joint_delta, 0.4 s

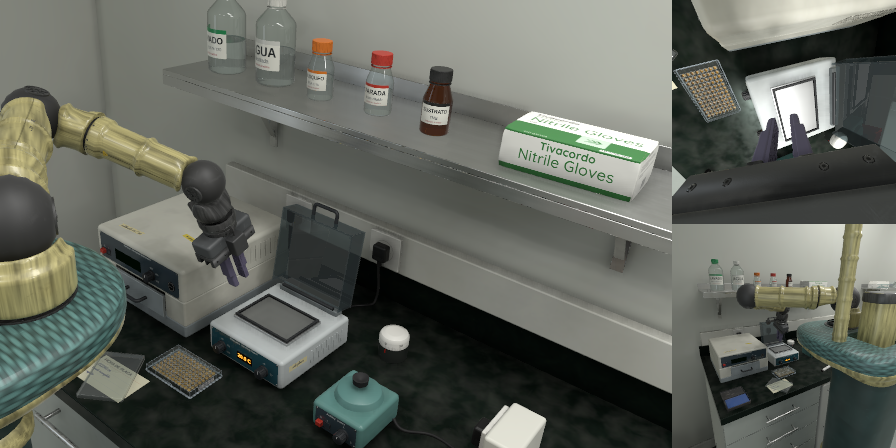R joints -61 88 -73 127 115 66 17, 497 48 1098, 30 -6 -95, 95 3 30, 18. Torso joints 981. Camera -288 -762 1796, 71 53 -46, 62 -78 6

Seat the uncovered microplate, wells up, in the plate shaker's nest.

R453533581510448492552500
